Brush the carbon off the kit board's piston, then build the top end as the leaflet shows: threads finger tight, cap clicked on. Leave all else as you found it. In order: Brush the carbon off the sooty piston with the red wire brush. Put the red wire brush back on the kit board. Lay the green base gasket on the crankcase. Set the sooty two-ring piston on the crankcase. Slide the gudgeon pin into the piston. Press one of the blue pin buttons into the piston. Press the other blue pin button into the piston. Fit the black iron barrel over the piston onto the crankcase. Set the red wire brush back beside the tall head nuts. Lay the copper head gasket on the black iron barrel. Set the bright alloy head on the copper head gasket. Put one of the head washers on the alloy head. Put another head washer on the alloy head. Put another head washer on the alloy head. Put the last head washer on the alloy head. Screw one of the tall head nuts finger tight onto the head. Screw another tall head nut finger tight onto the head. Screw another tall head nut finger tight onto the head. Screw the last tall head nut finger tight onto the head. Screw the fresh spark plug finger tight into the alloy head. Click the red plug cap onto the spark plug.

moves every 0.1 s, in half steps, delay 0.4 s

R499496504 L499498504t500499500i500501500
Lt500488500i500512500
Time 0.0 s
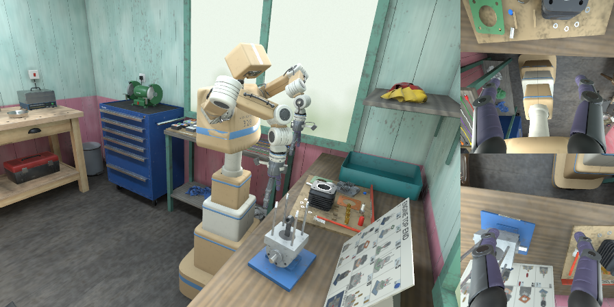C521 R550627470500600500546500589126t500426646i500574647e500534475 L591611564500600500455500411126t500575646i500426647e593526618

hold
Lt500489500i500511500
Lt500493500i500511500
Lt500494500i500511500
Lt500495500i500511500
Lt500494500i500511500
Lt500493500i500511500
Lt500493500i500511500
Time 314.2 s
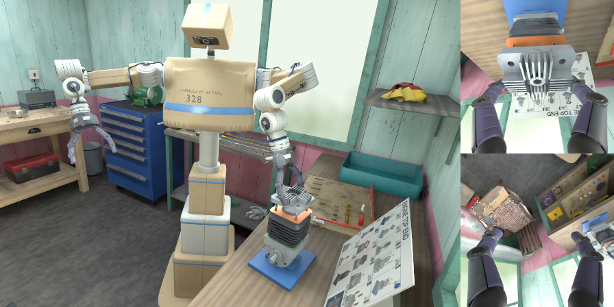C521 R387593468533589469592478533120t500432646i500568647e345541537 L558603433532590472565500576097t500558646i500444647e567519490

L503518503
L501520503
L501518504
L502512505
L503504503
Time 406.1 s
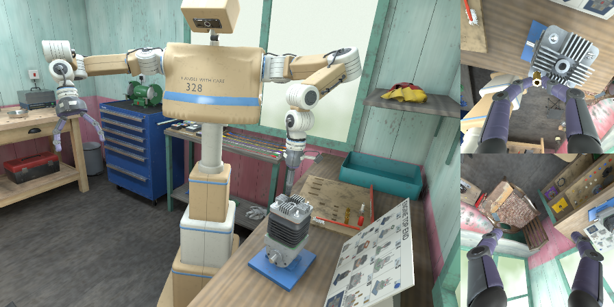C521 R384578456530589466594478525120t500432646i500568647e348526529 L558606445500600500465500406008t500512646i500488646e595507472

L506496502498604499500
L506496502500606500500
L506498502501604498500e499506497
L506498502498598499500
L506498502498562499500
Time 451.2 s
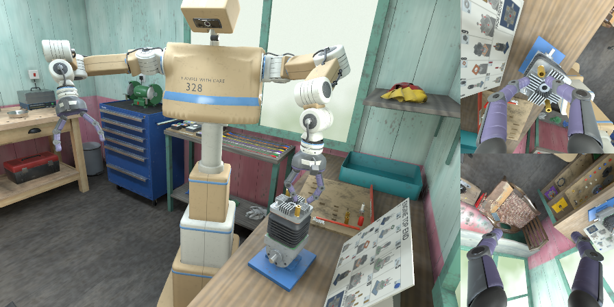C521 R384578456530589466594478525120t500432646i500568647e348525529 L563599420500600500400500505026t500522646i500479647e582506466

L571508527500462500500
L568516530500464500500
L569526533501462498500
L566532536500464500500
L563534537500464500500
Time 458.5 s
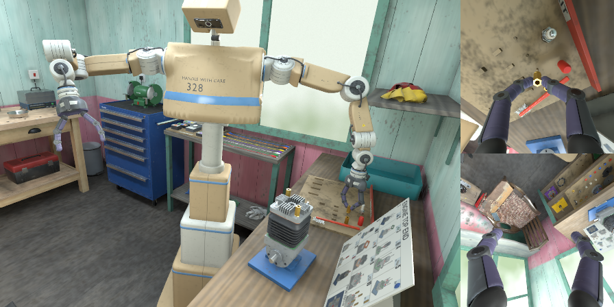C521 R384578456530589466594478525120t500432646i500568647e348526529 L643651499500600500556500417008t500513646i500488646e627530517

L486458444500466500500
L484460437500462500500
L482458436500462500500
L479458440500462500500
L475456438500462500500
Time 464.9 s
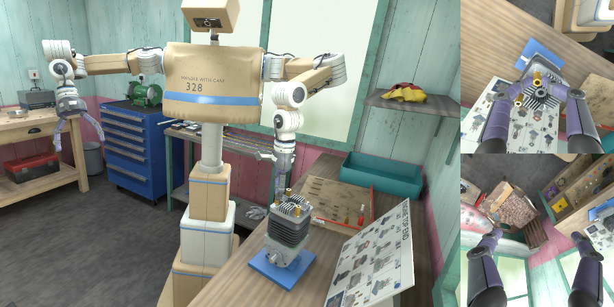C521 R384578456530589466594478525120t500432646i500568647e348525529 L546604431501600499506500600008t500513645i500488646e581511465

L502506501502508501500
L501502503500546500500
L501502503500586500500e491484497
L503502503500604500500
L503502503500608500500
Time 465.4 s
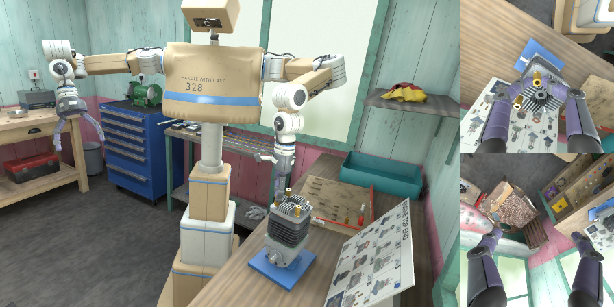C521 R384578456530589466594478525120t500432646i500568647e348525529 L546605431500600500506500600008t500512645i500488646e581512465

L503502503500608500500e488486498
L503502503499610502500
L503502503499608502500e496498499
L501502503500610500500e492506497
L501502503500610500500
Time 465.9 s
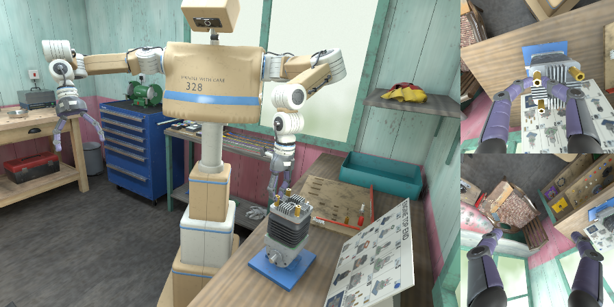C521 R384578456530589466594478525120t500432646i500568647e348525529 L546605431500600500578500563008t500512645i500488646e579509465

L503502503500608500500e492502497
L503502503498608499500e499510497
L503502503498608499500
L503502503500610500500e494502498
L503502503500610500500
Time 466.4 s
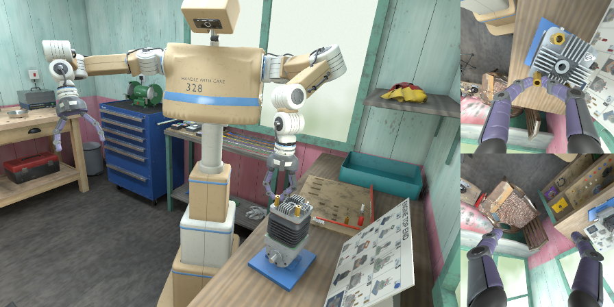C521 R384578456530589466594478525120t500432646i500568647e348525529 L546605431499600501594501467008t500512645i500488646e578506465

L503502503500610500500e494506498
L503502503500608500500e501512498
L503502503500610500500
L503502503499612502500e494502498
L503502503499608502500e496504499
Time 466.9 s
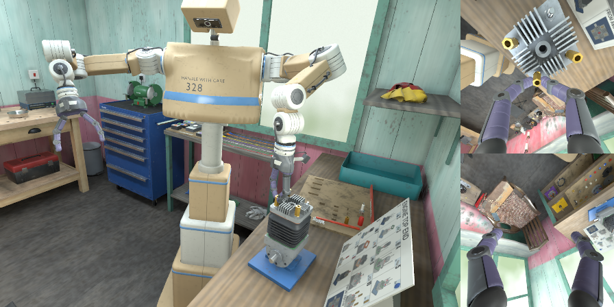C521 R384578456530589466594478525120t500432646i500568647e348525529 L546605431500600501522501402008t500512645i500488646e578506465

L503502503500610500500e494506498
L503502503498610499500e492504497
L503502503500610500500e501510498
L503502503500608500500
L503502503499610502500e494504498
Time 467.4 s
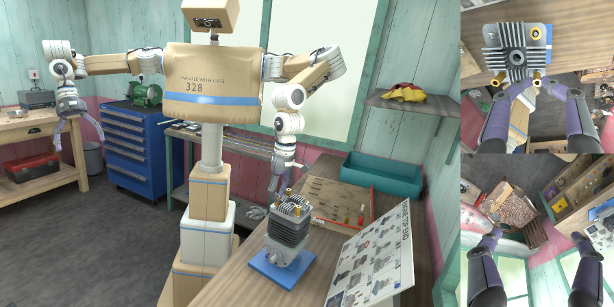C521 R384578456530589466594478525120t500432646i500568647e348525529 L546605431499600501429500430008t500512645i500488646e578506465

L503502503499608502500
L503502503500600500500t500486493i500521490
L503502503500564500500t500495498i500507497
Lt500501500i500499500
Lt500503500i500497500
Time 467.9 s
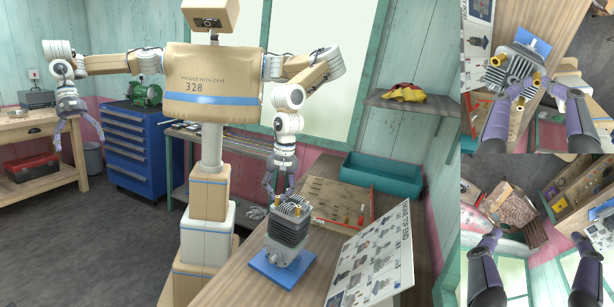C521 R384578456530589466594478525120t500432646i500568647e348525529 L546605431500600501403499525008t500512645i500488646e578507465

Lt500505500i500495500
hold
Li500497500
Li500498500
L501496503500494500500t500501500
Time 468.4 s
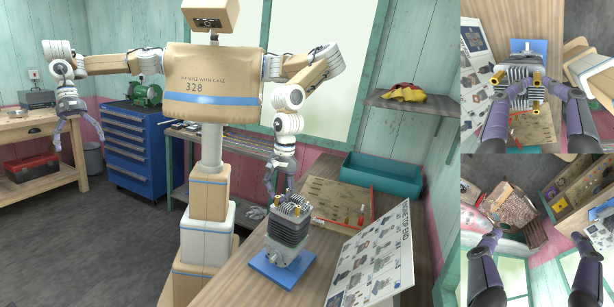C521 R384578456530589466594478525120t500432646i500568647e348525529 L546606431500600501419499559013t500515646i500485647e577505465

L501498503500456500500
L503498503500416500500
L505498504500396500500
L503498503500392500500
L503498503500396500500
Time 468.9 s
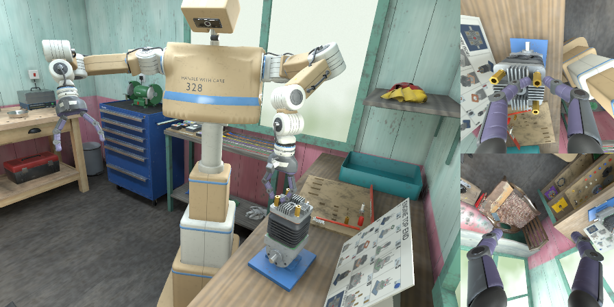C521 R384578456530589466594478525120t500432646i500568647e348525529 L546606431500600501416499554020t500518645i500482646e577505465

L501498503500396500500
L501498503501392498500
L502498505501394498500
L503498503500394500500
L501498503500396500500e497504497
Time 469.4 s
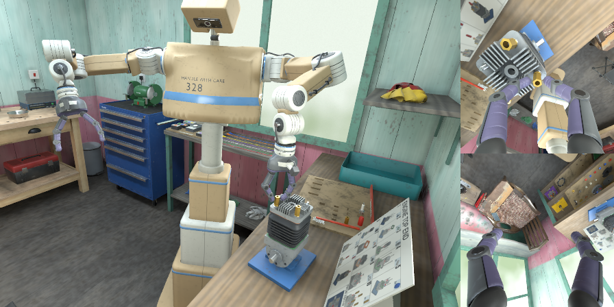C521 R384578456530589466594478525120t500432646i500568647e348525529 L546606431499600501408499461021t500519645i500481646e580510465

L501498503500392500500e495496496
L501498503500394500500e492494497
L501498503500392500500
L501498503500394500500e494500498
L503498503500392500500
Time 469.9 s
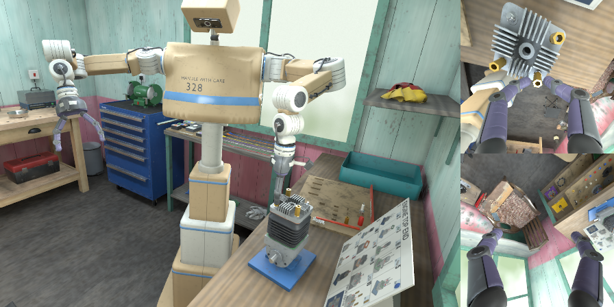C521 R384578456530589466594478525120t500432646i500568647e348525529 L546606431500600501474501403021t500519645i500481646e581514465

L501496503500392500500e494500498
L503498503502392501500e494502498
L503498503500394500500e494498498
L503498503500392500500
L501498503500392500500e495498496
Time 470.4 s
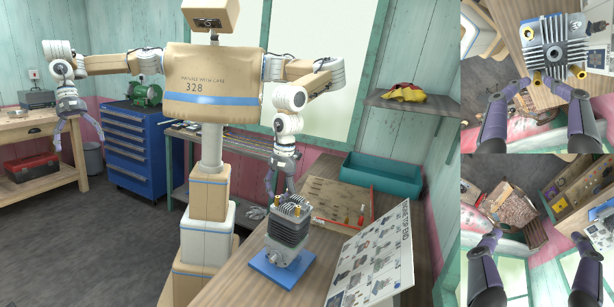C521 R384578456530589466594478525120t500432646i500568647e348525529 L546606431500600500575500433021t500519645i500481646e581514465

L501498503500394500500
L501498503500392500500e495498496
L503500503502392501500
L504496501500394500500e494498498
L503498503500394500500
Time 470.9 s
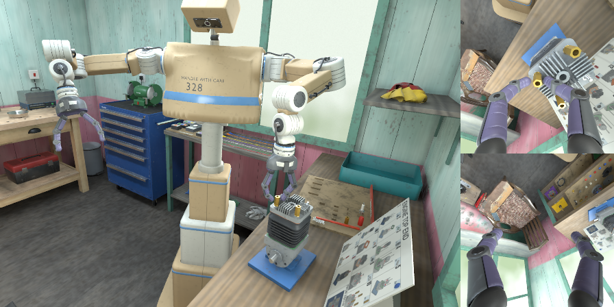C521 R384578456530589466594478525120t500432646i500568647e348525529 L546606431500600500596500527021t500519645i500481646e581514465

L501496503500402500500
L503498503500438500500
hold
hold
hold
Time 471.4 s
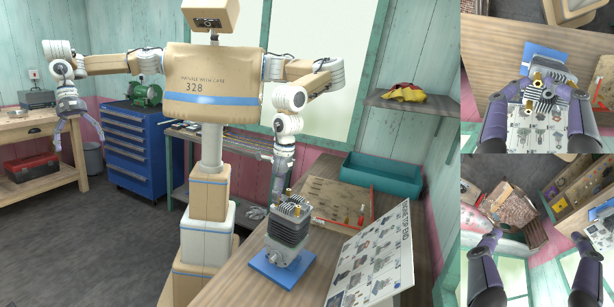C521 R384578456530589466594478525120t500432646i500568647e348525529 L546606431500600501529499596021t500519645i500481646e581514465

L503496503498498499500e494488498
L503492503498494499500t500496500i500505500e494484498
hold
L503496503
Lt500496500i500505500
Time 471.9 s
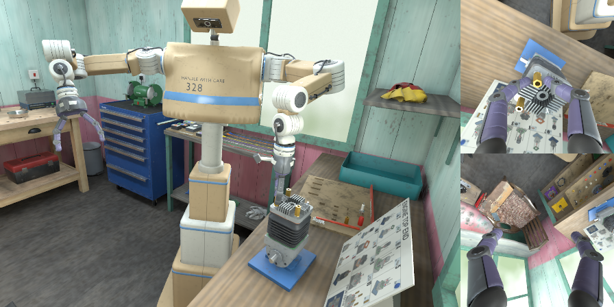C521 R384578456530589466594478525120t500432646i500568647e348525529 L546606431500600501511499599021t500519645i500481646e581516465

Li500505500
Lt500501500i500502500
Lt500494498i500510496
Lt500487494i500520490
L503500503499508502500t500481491i500527485
L503498503499544502500
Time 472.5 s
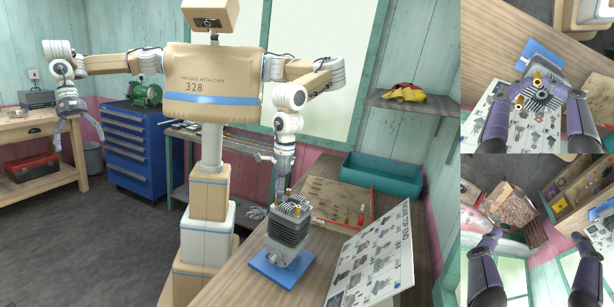C521 R384578456530589466594478525120t500432646i500568647e348525529 L546605431500600500509500600011t500515646i500487647e581514465

L501498503500584500500t500481491i500526486
L501498503501600498500
L501496503500604500500t500482492e484480497
L503498503500608500500
L503498503498608499500
L503498503500606500500
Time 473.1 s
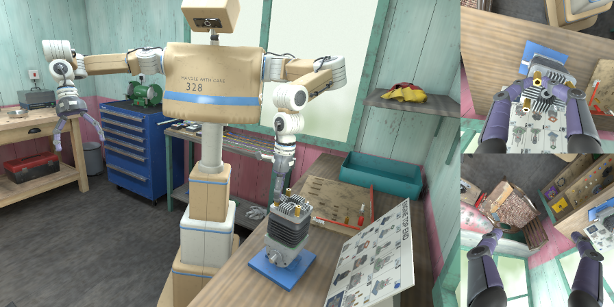C521 R384578456530589466594478525120t500432646i500568647e348525529 L546605431500600500541500591008t500513645i500488646e581513465

L503498503500606500500
L503498503500606500500
L503498503500604500500e494500498
L503498503500606500500
L503498503498606499500e494500498
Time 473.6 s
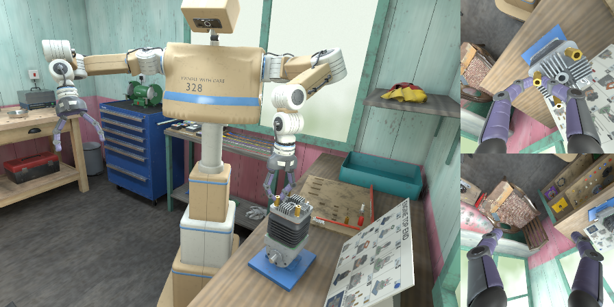C521 R384578456530589466594478525120t500432646i500568647e348525529 L546605431500600500599500515008t500513645i500488646e580508465

L505498504498604499500e496500499
L505498504500608500500e496506499
L505498504500606500500
L505498504500604500500e494502498
L503498503498606499500e499508497
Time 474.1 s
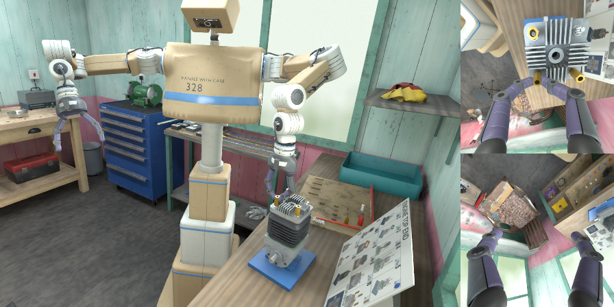C521 R384578456530589466594478525120t500432646i500568647e348525529 L546605431499600500567500426008t500513645i500488646e579506465

L505498504498606499500
L506498502500608500500e492500497
L504498501500606500500e494504498
L504498501498608499500e494504498
L504498501498608499500e494500498
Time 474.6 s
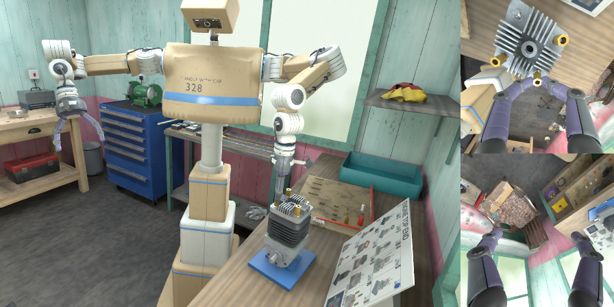C521 R384578456530589466594478525120t500432646i500568647e348525529 L546605431499600500474500403008t500513645i500488646e579507465

L504498501500604500500e492502497
L504498501500606500500e494502498
L504498501498606499500
L504498501498598499500t500486494i500520491
L504498501500562500500t500495498i500507497
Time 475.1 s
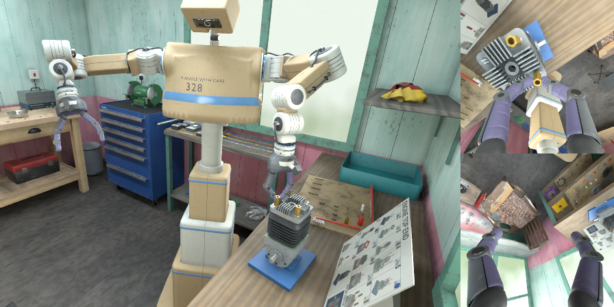C521 R384578456530589466594478525120t500432646i500568647e348525529 L546605431500600500405500470008t500513645i500488646e579507465

Lt500501500i500499500
Lt500503500i500497500
Lt500504500i500495500
hold
hold
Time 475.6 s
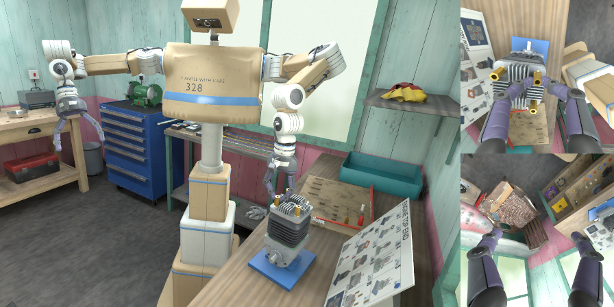C521 R384578456530589466594478525120t500432646i500568647e348525529 L546606431500600500415500553008t500513646i500488646e578505465

Li500498500
L501496504500494500500
L501496504500456500500t500501500i500498500
L503498503500414500500
L503500503500398500500
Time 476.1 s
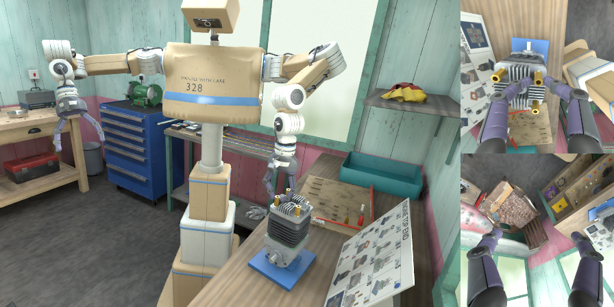C521 R384578456530589466594478525120t500432646i500568647e348525529 L547606431500600500416500554018t500518646i500483646e578505465

L503500503499396502500
L501498503499392502500
L501496503500392500500
L503498503500392500500
L501498503500394500500
